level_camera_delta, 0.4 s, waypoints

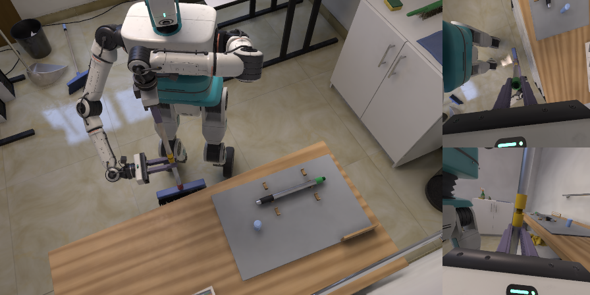R -238 1258 657, 98 0 22, 22 0 -98, 21. L -242 914 655, -1 100 -1, 21 0 -98, 24. Base. Camera 1309, -2 87 50, 100 3 0

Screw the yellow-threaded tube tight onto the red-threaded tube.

R500500500500500500479 L500501498499609498476 B500500500
